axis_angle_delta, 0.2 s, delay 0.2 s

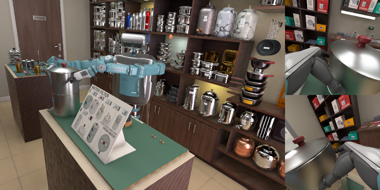R 598 -365 262, 16 88 -45, 99 -17 0, 77, tips 12 -16 121, 14 108 122, 6 44 74. L 624 -220 264, -14 -76 -64, -99 17 1, 77, tips 11 15 122, 14 -110 122, 6 -44 75. Base. Camera 1616 596 632, -90 -28 -34, -33 94 7

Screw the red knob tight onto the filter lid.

right position: 0.6 0.4 0.1; rotation: 0.09 -0.09 0.99 4.2; gripper: 6.2; thumb: 0.9 1.1 0.4; index: 0.3 -0.7 0.3; middle: -0.1 0.0 0.0
left position: -0.8 -0.3 0.1; rotation: -0.14 0.00 0.99 4.4; gripper: 6.2; thumb: 1.3 -1.0 0.4; index: 0.3 0.9 0.4; middle: 0.0 0.0 0.0
base: 0.0 0.0 0.0
